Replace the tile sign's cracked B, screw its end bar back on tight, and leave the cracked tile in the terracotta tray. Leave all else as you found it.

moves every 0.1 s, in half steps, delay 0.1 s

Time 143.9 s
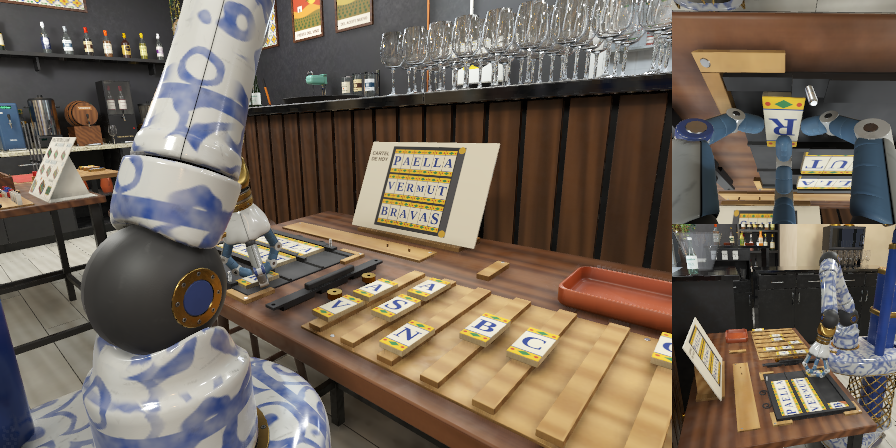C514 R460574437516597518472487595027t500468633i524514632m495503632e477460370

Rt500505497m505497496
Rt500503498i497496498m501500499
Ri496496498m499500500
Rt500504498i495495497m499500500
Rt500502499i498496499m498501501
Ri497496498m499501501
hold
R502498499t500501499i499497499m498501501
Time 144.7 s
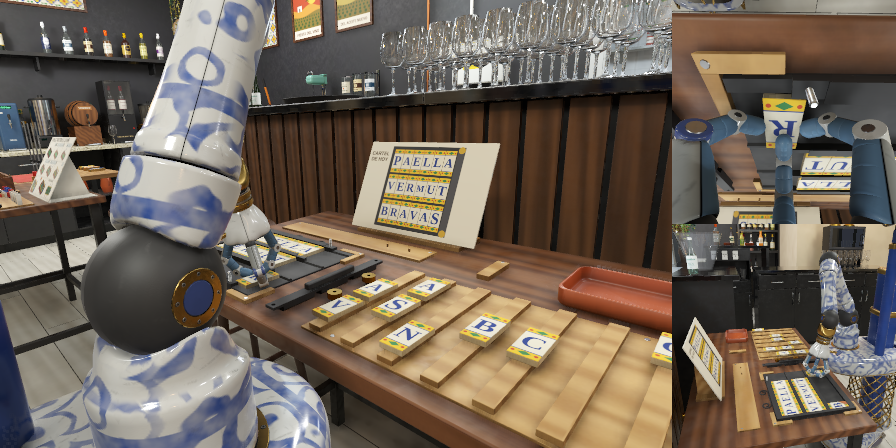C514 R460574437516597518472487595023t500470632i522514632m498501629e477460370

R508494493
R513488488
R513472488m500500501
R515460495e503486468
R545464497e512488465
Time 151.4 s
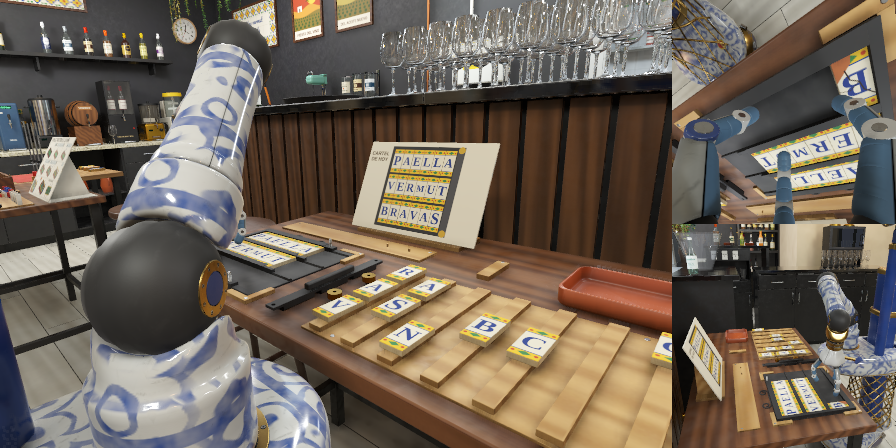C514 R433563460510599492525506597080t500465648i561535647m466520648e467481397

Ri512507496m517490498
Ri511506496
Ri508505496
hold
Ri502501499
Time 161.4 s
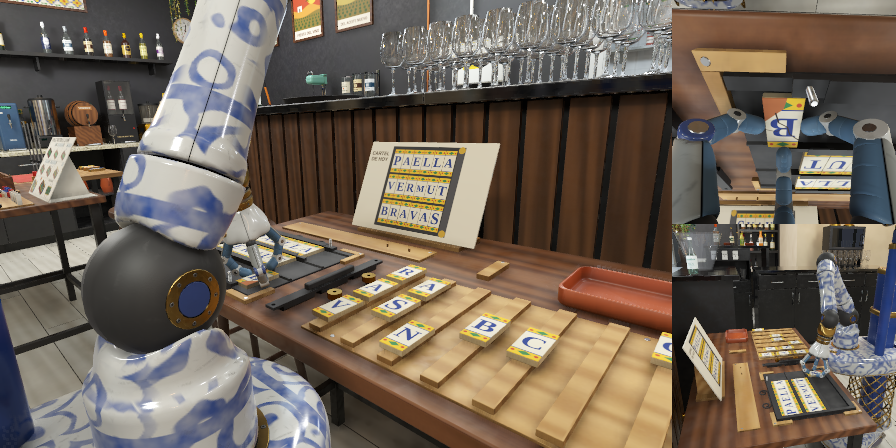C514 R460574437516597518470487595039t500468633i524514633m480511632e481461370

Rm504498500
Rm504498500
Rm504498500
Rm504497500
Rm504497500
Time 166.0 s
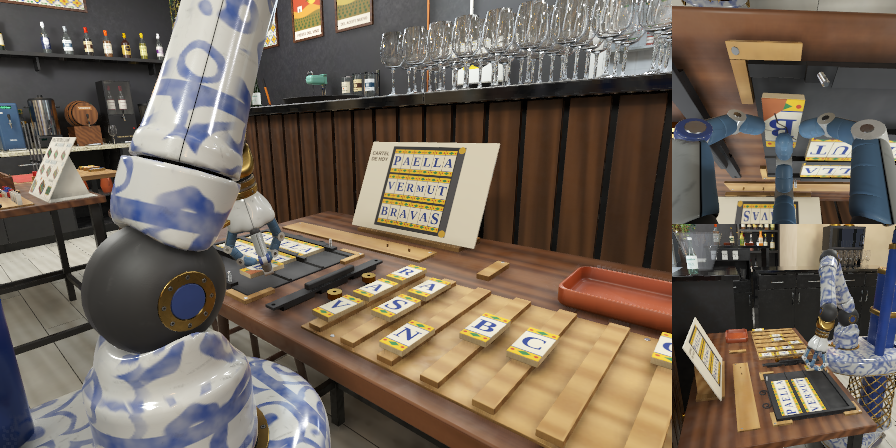C514 R464567435516597519470487594022t500469632i522514632m500500627e480458363

R599492476e520492456
R605498474
R607500473498500501500i495492496
R607500473
R605500474
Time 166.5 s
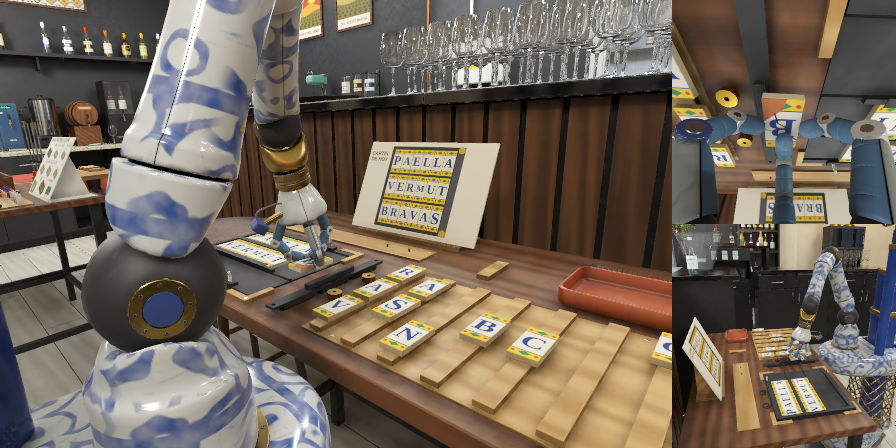C514 R492564428515597518470487594022t500469633i522514632m500500627e486455350

R605498474
R605498474499500498500e540510475
R605500474
R605500474
R606498476499498498500
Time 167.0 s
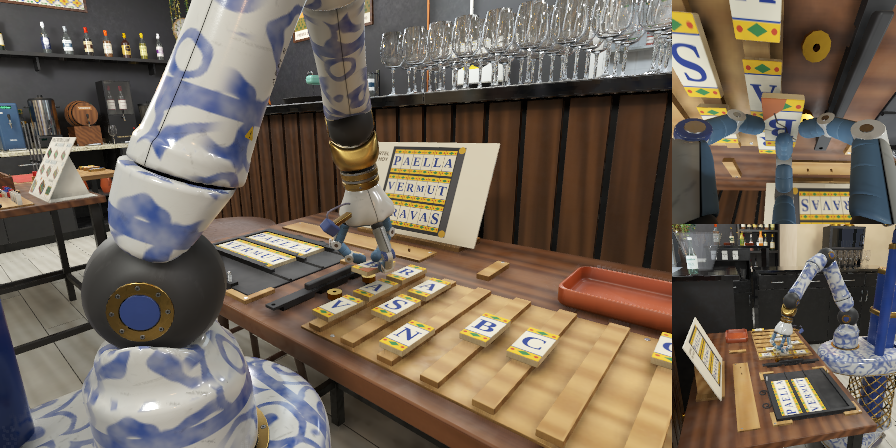C514 R517564422515597518470487594022t500469633i521514632m500500627e494457344

R607500473
R607500473
R606498476
R606498476
R603500475500500500500i496492497e552538478
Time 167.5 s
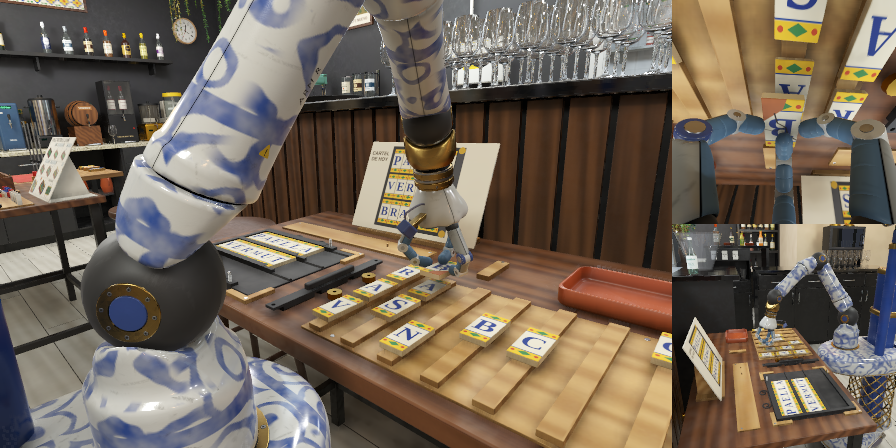C514 R545564416516597518469487594022t500469633i521514632m500500627e507463339

R605500474e554542479
R607498475
R606498476
R606500476
R606498476
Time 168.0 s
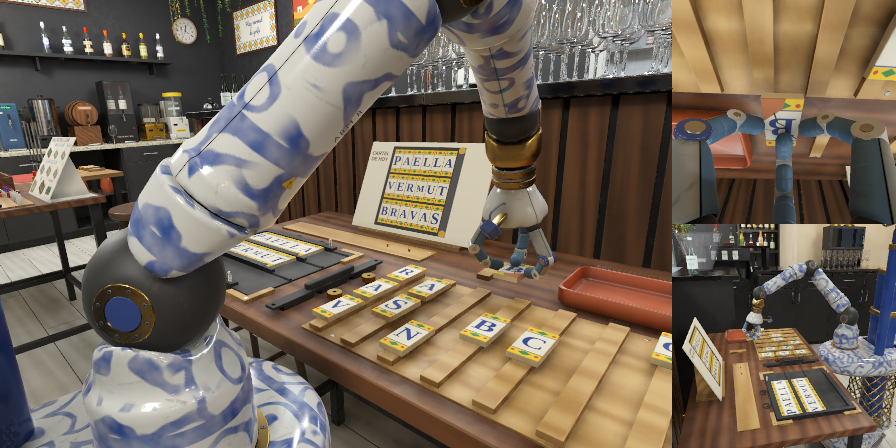C514 R573564409515597518468487594022t500469633i522513632m500500627e520474334

R606498476
R602498477
R596500479
R577500485499498498500
R555498489
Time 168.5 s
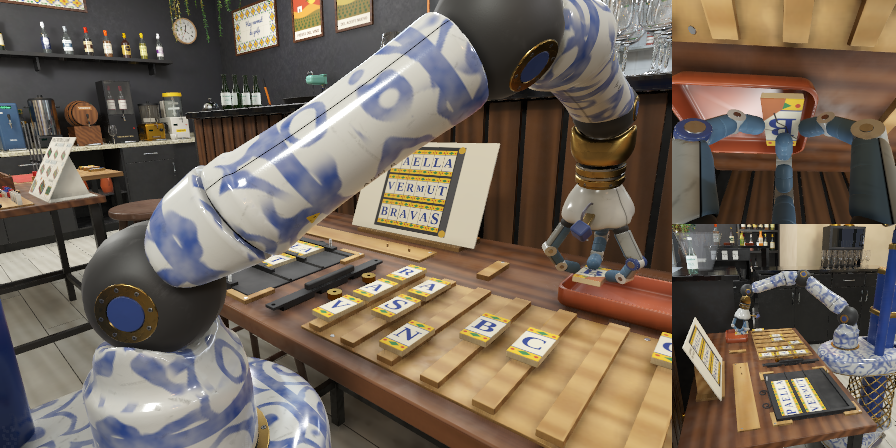C514 R600564402515597518468487594022t500469633i522513632m500500627e531488336

R528498496501500497500
R510498499
hold
hold
hold
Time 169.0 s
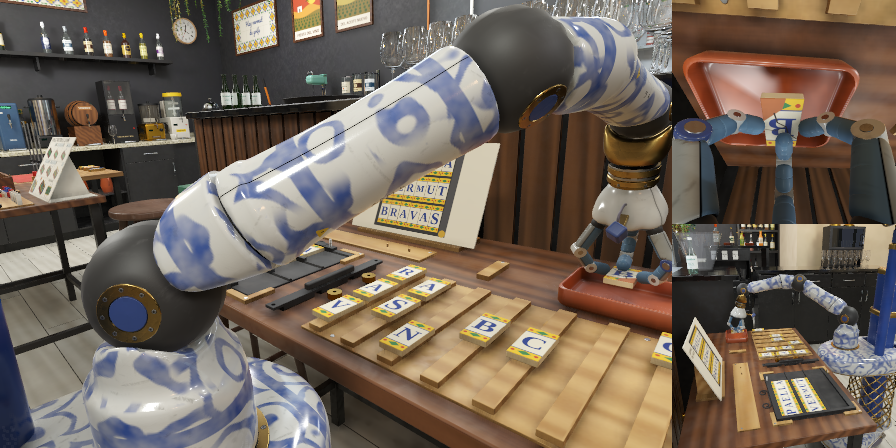C514 R608564400515597519468487594022t500469633i522513632m500500627e534493338

hold
hold
R506512498
R510524497
R508532498
R502532499e509518495
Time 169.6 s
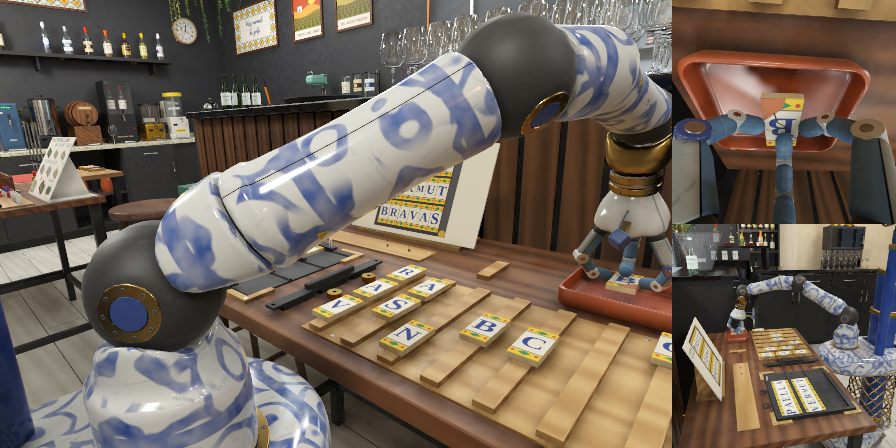C514 R609567400516597519468487594022t500469633i522513632m500500627e535495339

R500528500
R500522500
R500514500
R500510500
R500506500
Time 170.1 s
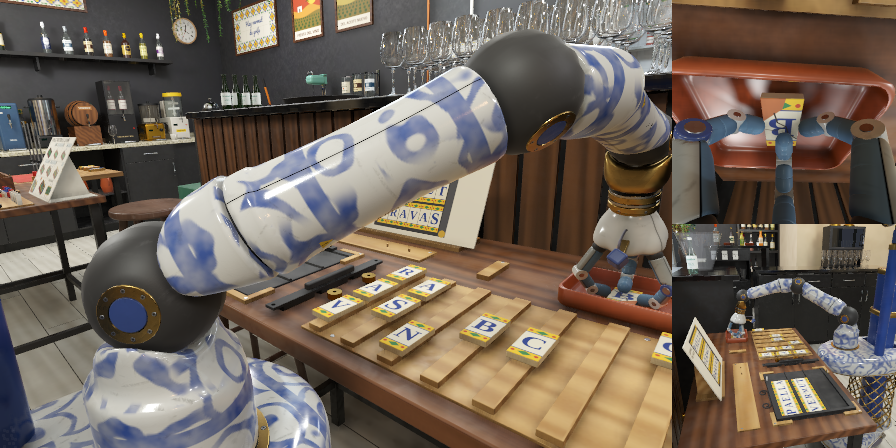C514 R609573400516597519468487594022t500469633i522513632m500500627e537498338

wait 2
R500500500t500503499i497496498
R500498500t500500501i499500500
R500492500t500499501i501500500m499501500
R500488500t500499501i502501500m498501500
R500490500t500498503i503501500m497502500
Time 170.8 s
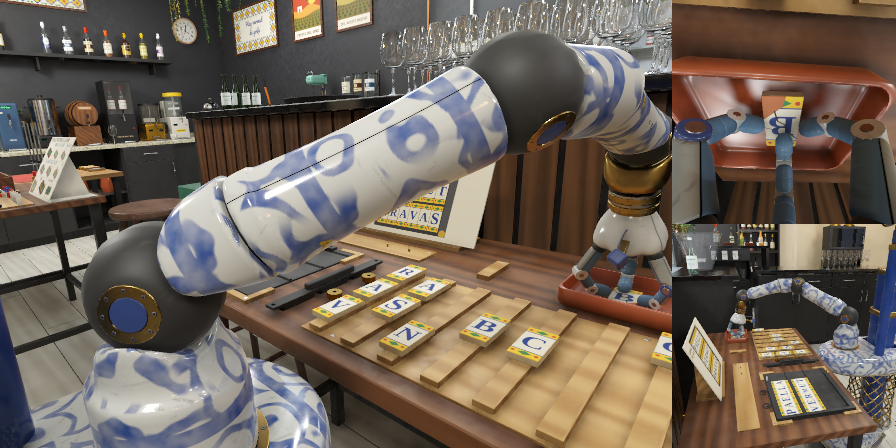C514 R609572400516597519468487594023t500468634i523513632m499500627e536498338

Rt500494507i506503502m489506503
Rt500489512i509505508m480512504
Ri507504505m476514505
Rt500496504i504502503m479512509
Rt500496501
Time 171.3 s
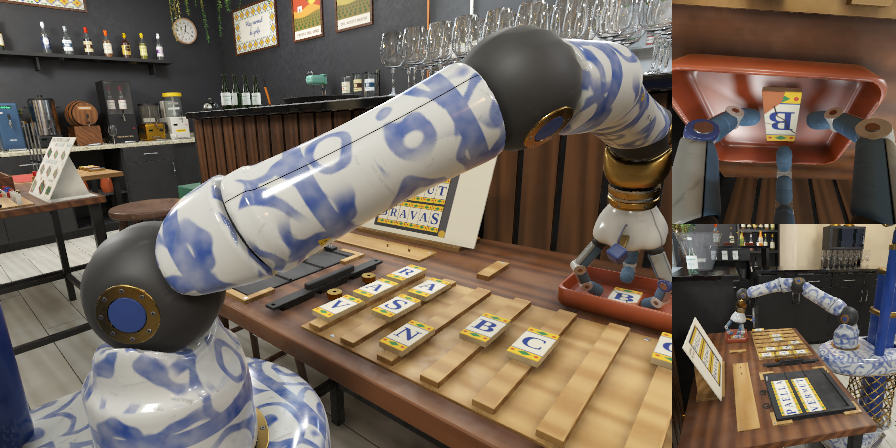C514 R609571400516597519468487594051t500461644i532518638m478513632e536497338

Rt500496499m493504504
Rt500498498
Rt500498497
R499492498t500498498
R499472498
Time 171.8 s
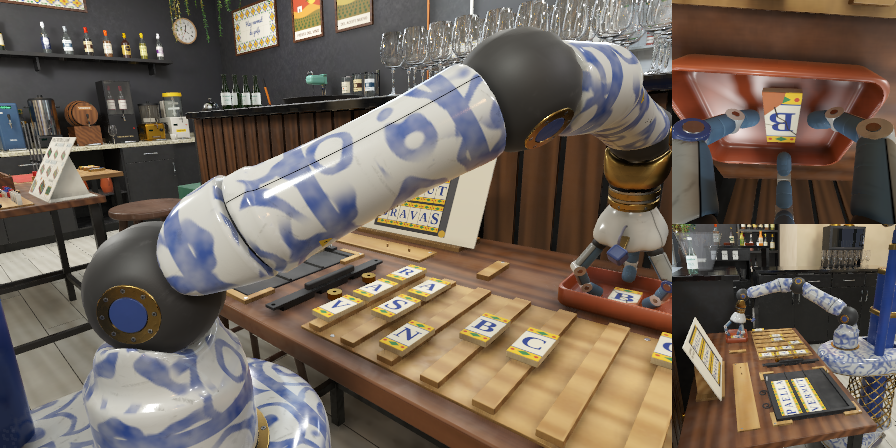C514 R609572400516597519468487594059t500461641i532518638m468519638e536497338

R488454495500504500500t500499502
R469450487499508503500t500500502
R444462475495516506500t500502500
R422482463495522510500t500503497
R407496457493526511500t500503496
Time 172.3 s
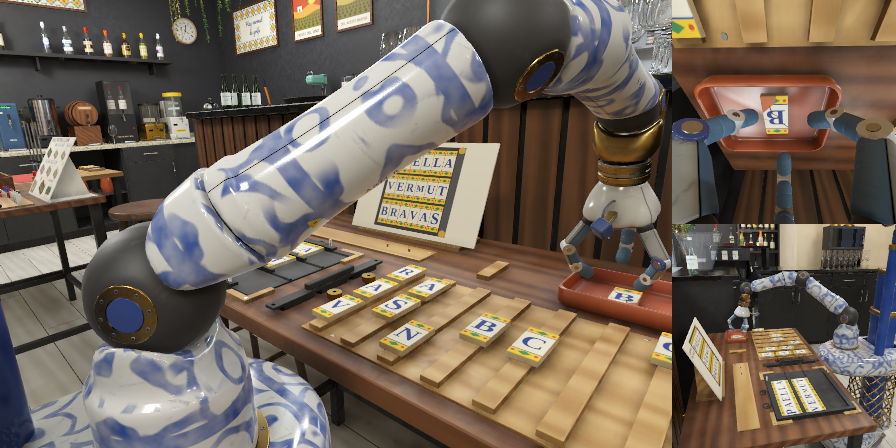C514 R598562395515598515478488597059t500461641i532518638m468519638e529485333

R402500455493526513500e450438465
R400500455493526513500t500501499e449444470
R402500455493526513500e446446475
R402500455491528513500e442448482
R402502455491528513500
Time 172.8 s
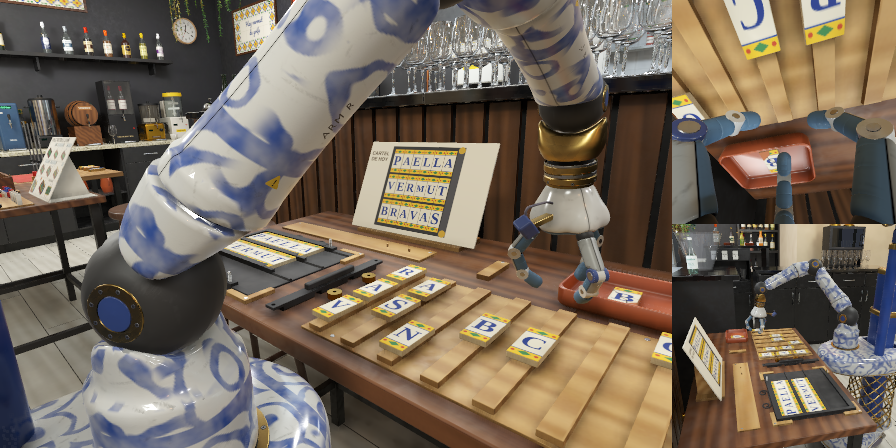C514 R575562385509599508500492600058t500463638i532518638m468519638e517472327

R402502455493528513500
R405500458493528513500
R422506463493522513500
R449520478497512509500
R473522487497506505500
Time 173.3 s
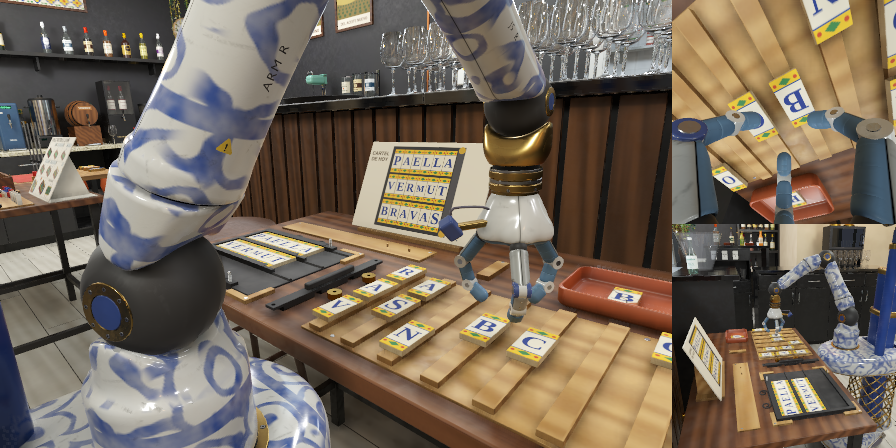C514 R553563374501600501523499597058t500463638i532518638m468519638e501460325

R488512495499502503500
hold
R500500500
hold
Rt500505508i509505506m512493505
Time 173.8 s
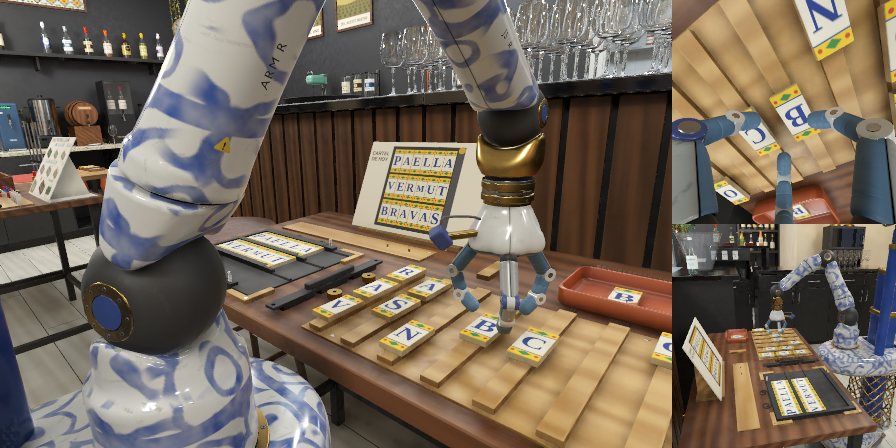C514 R550565373500600501524500597058t500463638i532518638m468519638e500460325

Rt500513510
Rt500517506i509506505m512493504
Rt500516501i508505504m512493503
Rt500510499i506504502m508495503
hold
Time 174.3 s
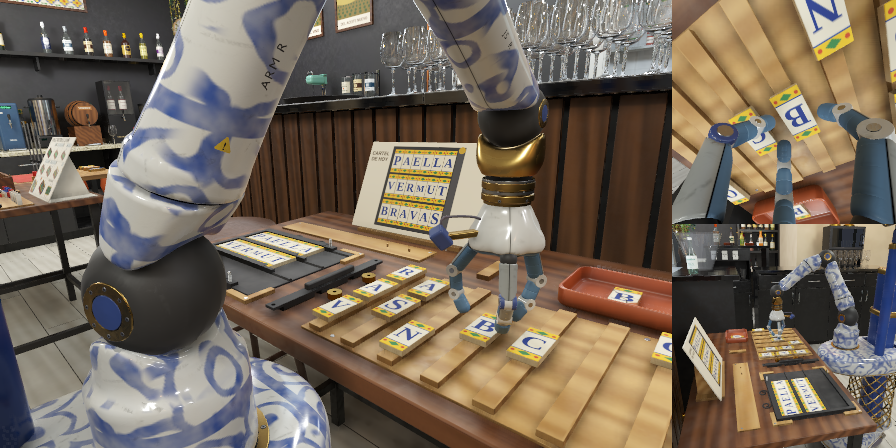C514 R550565373500600501524500597044t500482647i545526646m483510645e500460325

hold
hold
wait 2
R502510499
R504522499
R502524499
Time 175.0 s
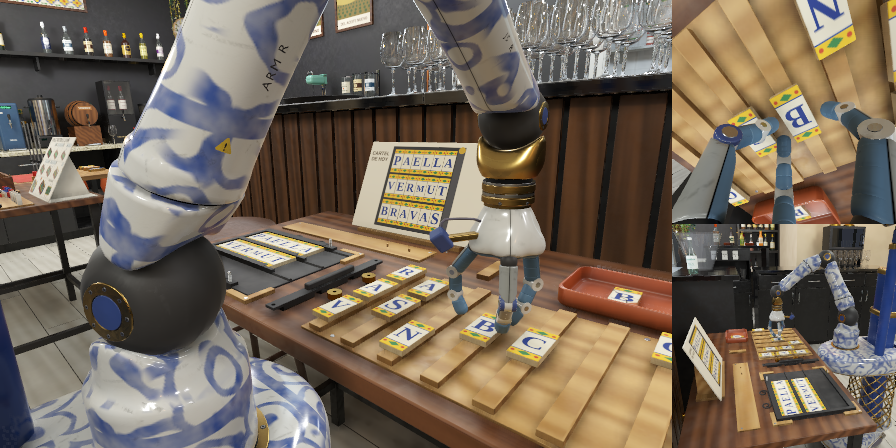C514 R551568373500600501524500597041t500484647i547527646m486508646e502460325

R500518500
R500510500500502500500
hold
R500500500
hold
Ri491494500
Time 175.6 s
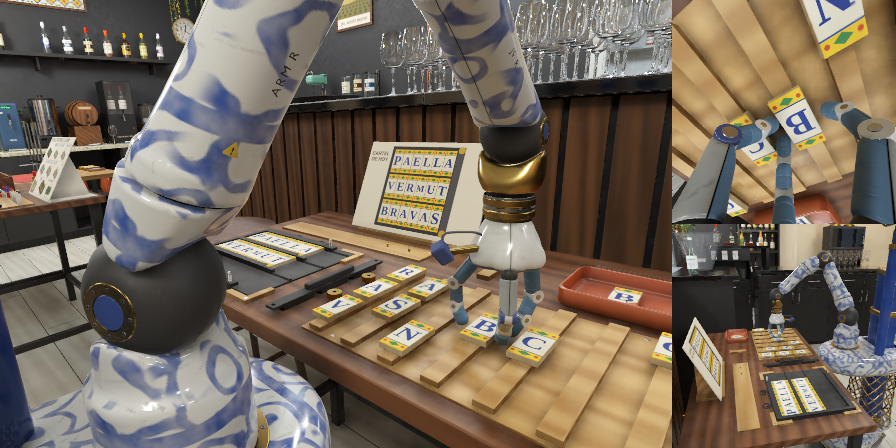C514 R551570373500600500525500597041t500484647i547527646m486508646e503461326

Ri487493500
hold
Ri494496500
Ri494496500
Ri492495500m501501501
Rt500501500i491494499m502501501
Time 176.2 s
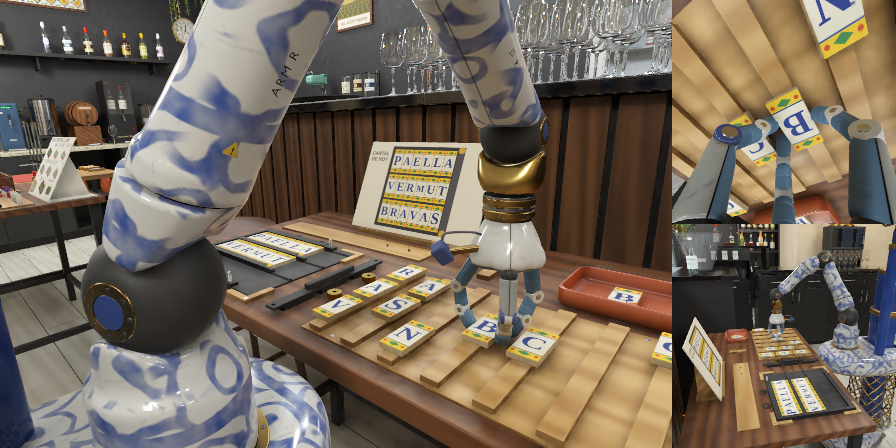C514 R551570373500600500525500597033t500484647i536521647m486507647e503461326

Ri489493499m503501501
Rt500502499i489493497m504502499
Ri488492496m505502498
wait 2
R498480501
R491460505
R465460523e464480505
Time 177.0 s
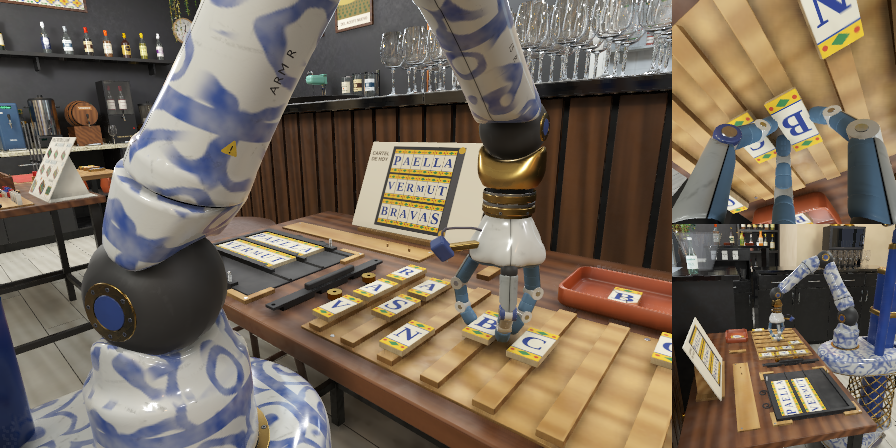C514 R550566374500600501525500597032t500484647i535519647m486507647e501460326

R437474540
R418486553
R411494557
R409500557
R409500557
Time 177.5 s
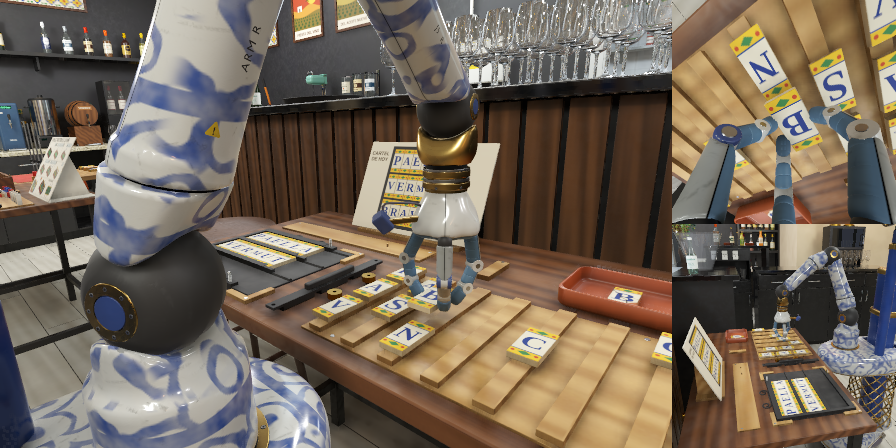C514 R532563385500600500525500597032t500484647i535519647m486507647e491455331

R409500557
R409500559
R409500559502498499500e486498521
R408500560e492500521
R409500557
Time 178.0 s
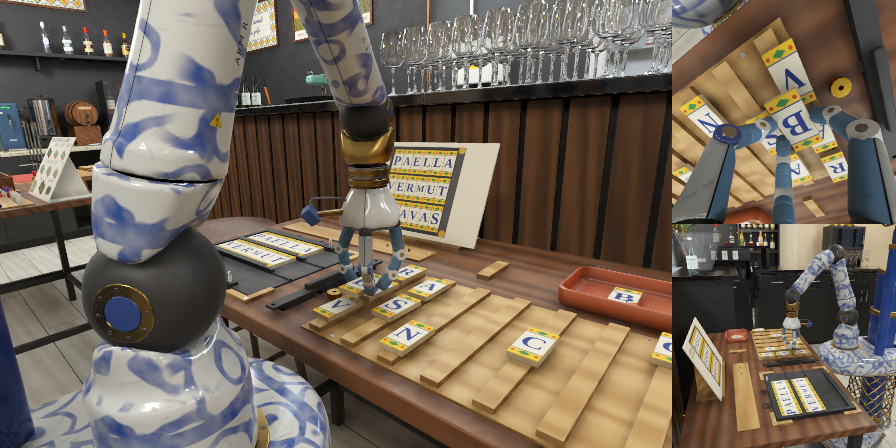C514 R508563401501600500524500597032t500484647i535519647m486507647e484453338

R409500559
R410498561
R410498561
R409500559
R409502559
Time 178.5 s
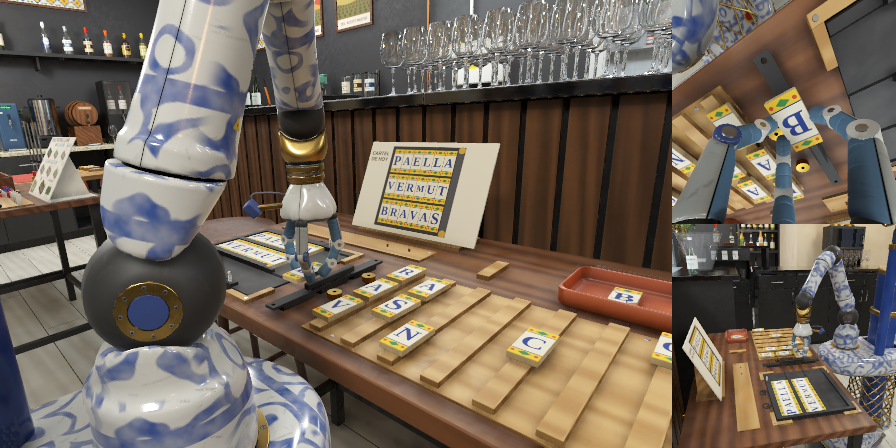C514 R485563416500600500524500597032t500484647i535519647m486507647e484454347

R413504558503500501500
R422510553
R443522539
R466530525
R485520511
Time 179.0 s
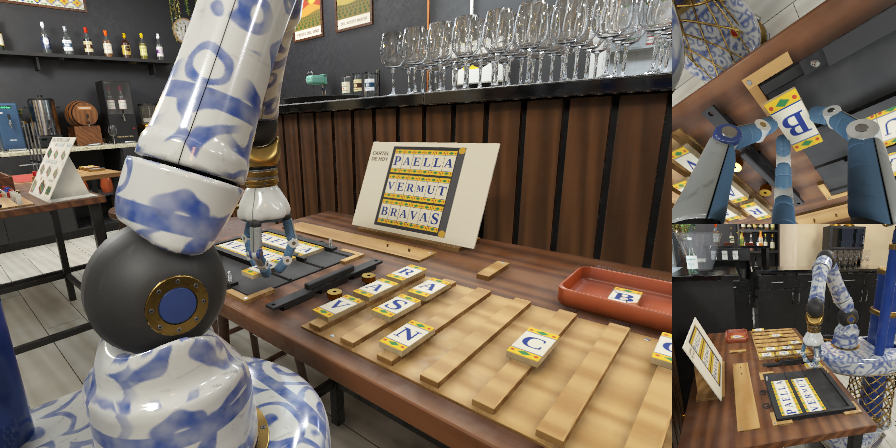C514 R465567429500600500525500597032t500484647i535519647m486507647e486460364

hold
hold
R502500499
hold
hold
hold
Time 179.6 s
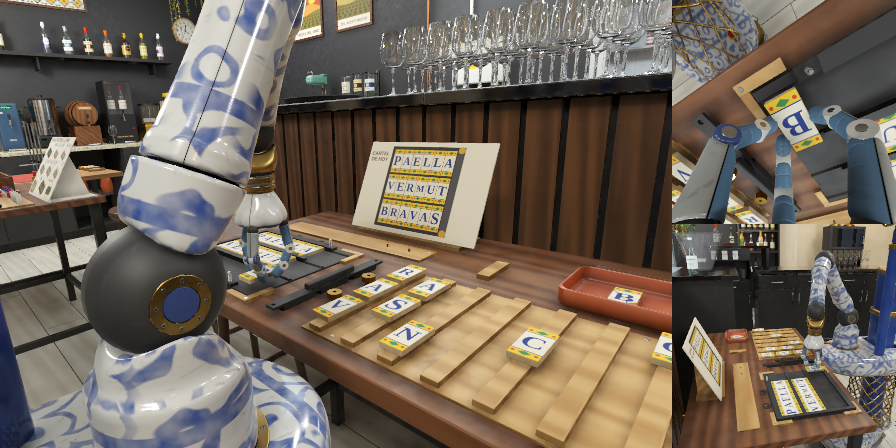C514 R464568429500600501524500597032t500484647i535519647m486507647e486460364

R501506502
R501514504
R501516502
R500514500
hold
hold
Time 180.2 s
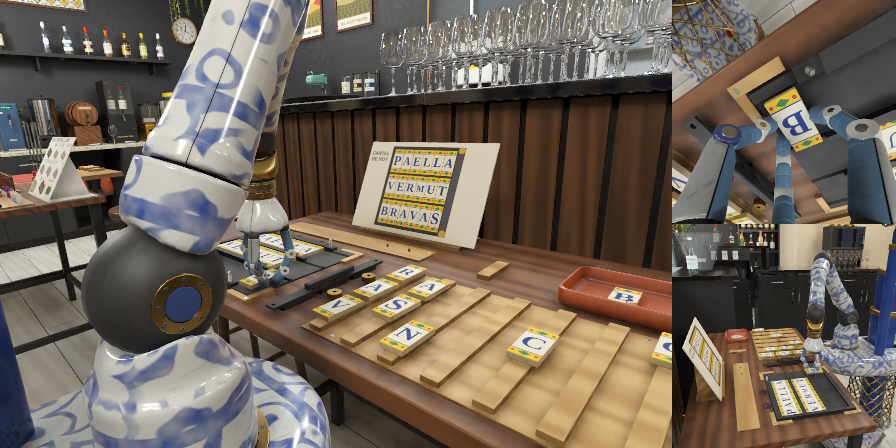C514 R464571430500600500524500597032t500484647i535519647m486507647e487462366

hold
Ri510506500m501501499
Ri520512499
Rt500503499i527516497m501502499
Rt500501500i513508498m500501500
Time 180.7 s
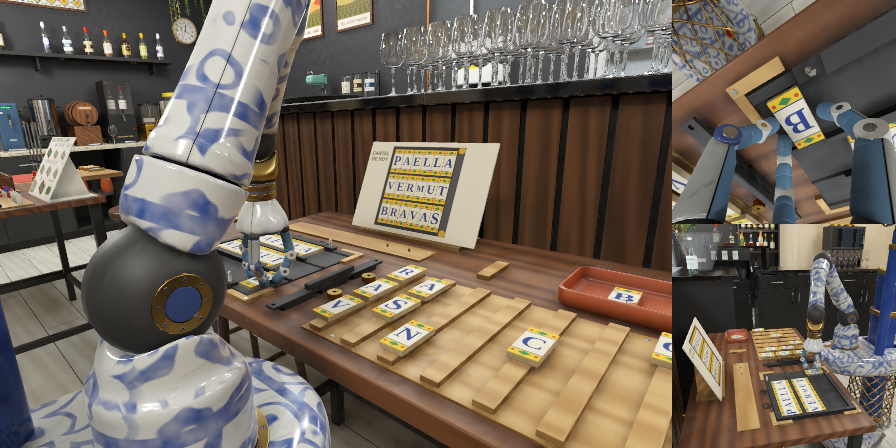C514 R464571430500600501524500597040t500485646i548527647m487508646e487462366

Rt500499500i498499500m500500501
Ri490494502m499499501
Ri491495501
Rt500499501
hold
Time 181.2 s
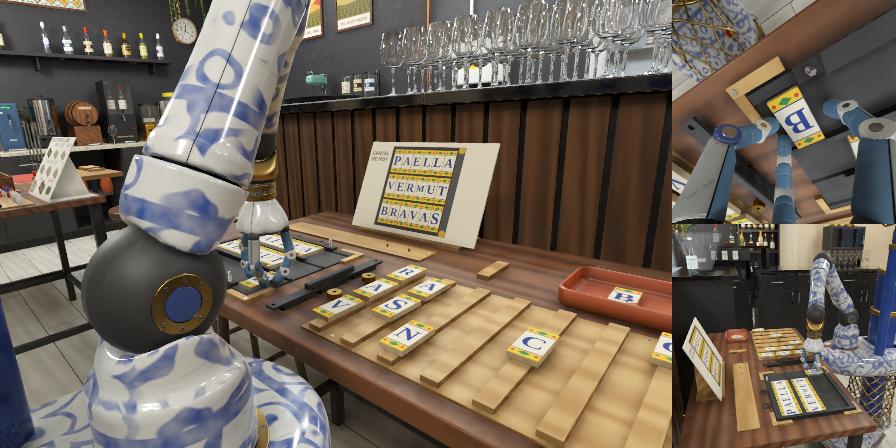C514 R464571430500600501524500597041t500484647i548527646m486508647e487462366

hold
R502500499506500505500
R501500497511500509500e514494477
R503498495515500514500
R499498498516500518500
R488500508513500515500
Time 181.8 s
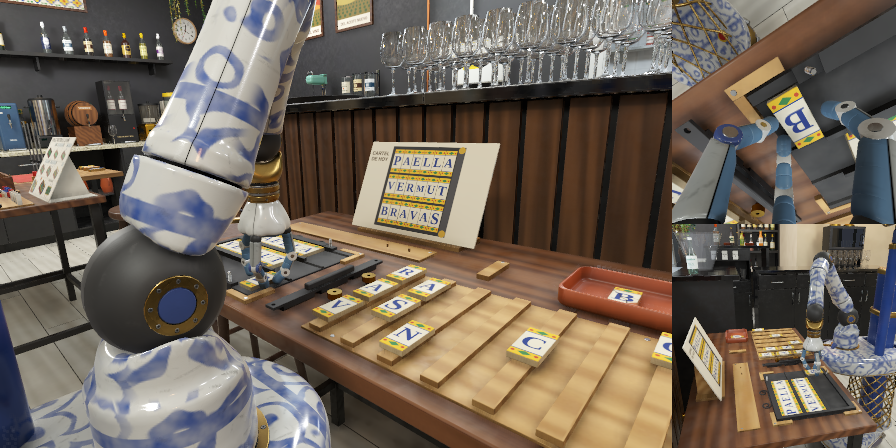C514 R464571430494600507525494597041t500484647i547527646m486508647e489461362

R477500520507500508500
R468500531t500501499
R465500536
R463500536
R464500534
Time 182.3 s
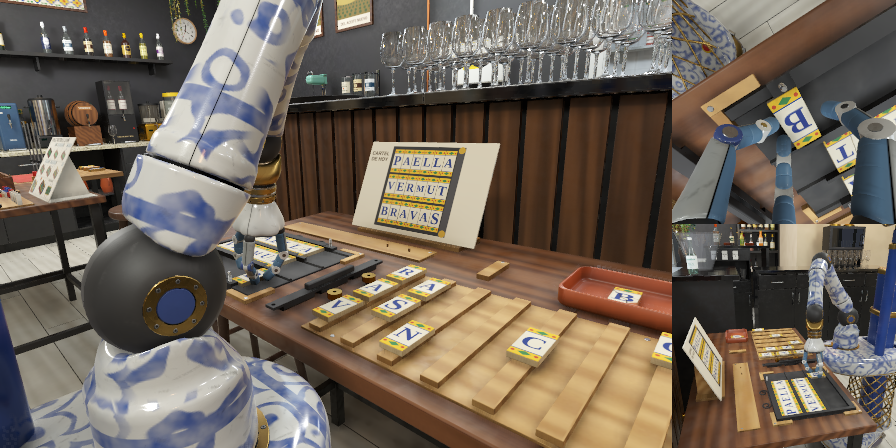C514 R458571435487598513525490596041t500485646i547527646m486508647e490462365

R470498530
R476498524
R483498518t500499501
R489500512
R497500503
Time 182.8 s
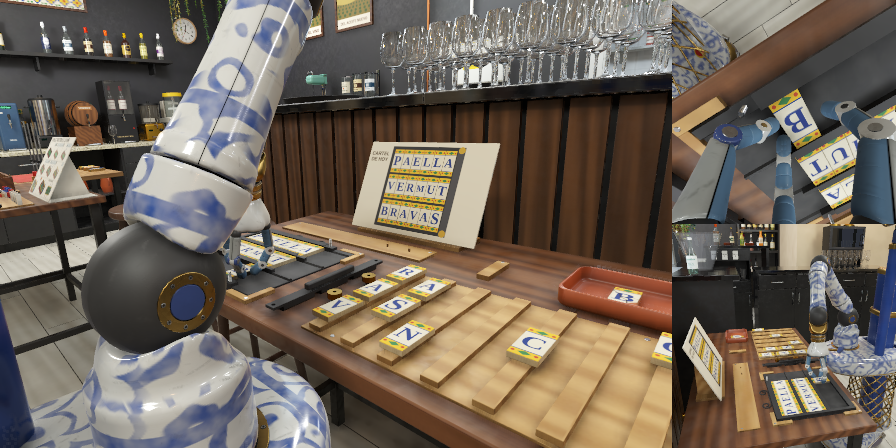C514 R451571443487598513525491596041t500485646i547527646m486508647e488465372

R505498494
R506498494
hold
hold
hold
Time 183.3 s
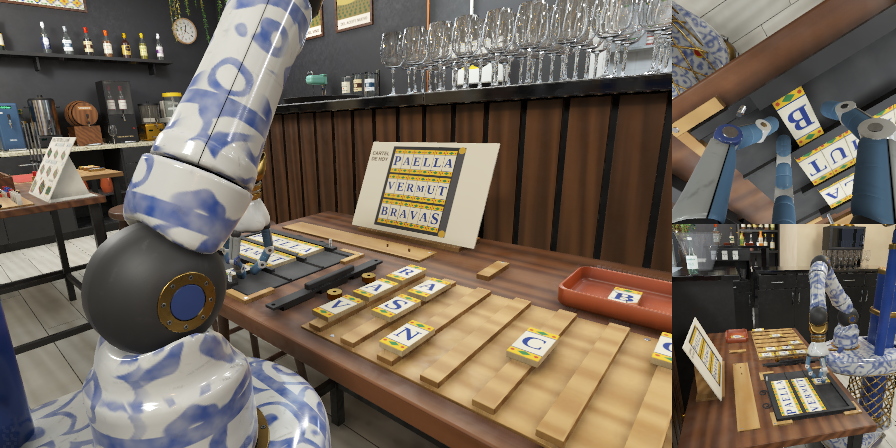C514 R451571442487598513525490596041t500484647i547527646m486508647e488465372

R510486486
R526472475
R552462465e513478441
R570462462e518480436
R589474469495500497500e522488449
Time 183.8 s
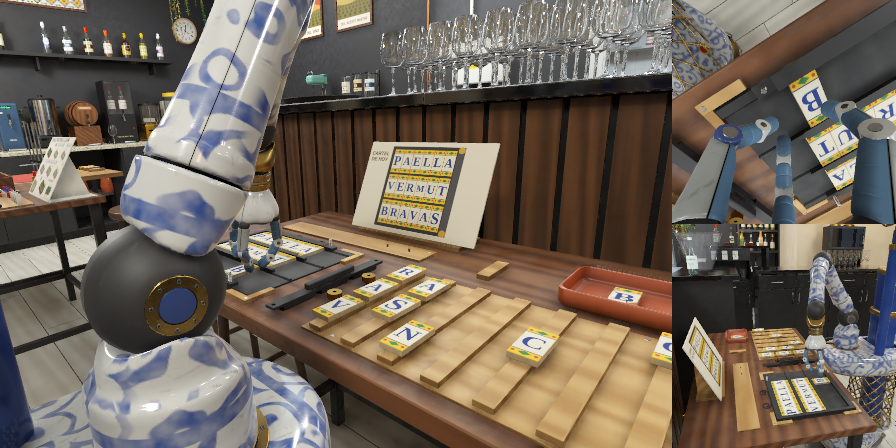C514 R459565437487598514525490596041t500484647i547527646m486508647e489461364

R602488477494500494500e526498469
R609498485492500494500e531506478
R609498485492500494500e530510482
R609498485494500494500e531512484
R609498485494500494500
